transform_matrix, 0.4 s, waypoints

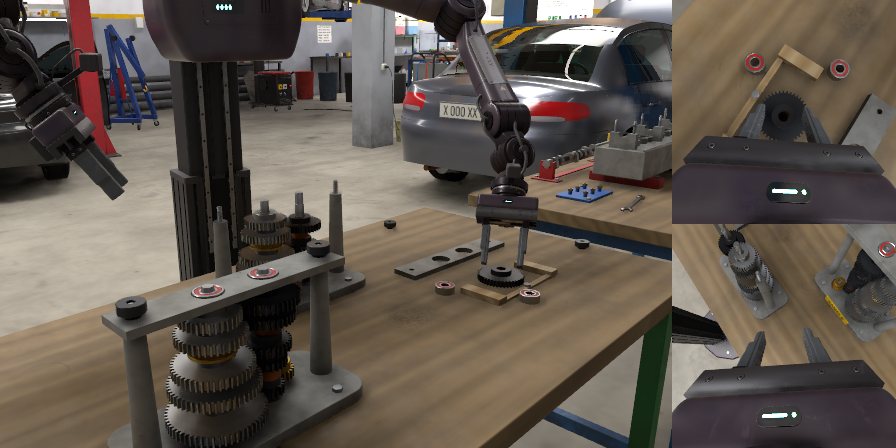R 406 -329 246, 18 54 -82, 95 -31 0, 53. L 529 321 40, 36 -43 -83, -76 -64 1, 53. Base. Camera 1292 -512 439, -82 50 -29, 53 85 -1
right matrix: 0.253 0.951 0.178 0.406 0.784 -0.309 0.539 -0.329 0.567 0.003 -0.823 0.246; gripper: 0.053
left matrix: 0.536 -0.765 0.358 0.529 -0.631 -0.645 -0.432 0.321 0.561 0.006 -0.828 0.040; gripper: 0.053
base: 0.000 0.000 0.000

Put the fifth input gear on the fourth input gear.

right matrix: 0.252 0.951 0.178 0.405 0.784 -0.309 0.539 -0.329 0.567 0.004 -0.823 0.246
left matrix: 0.536 -0.764 0.360 0.529 -0.631 -0.645 -0.431 0.320 0.561 0.004 -0.828 0.027
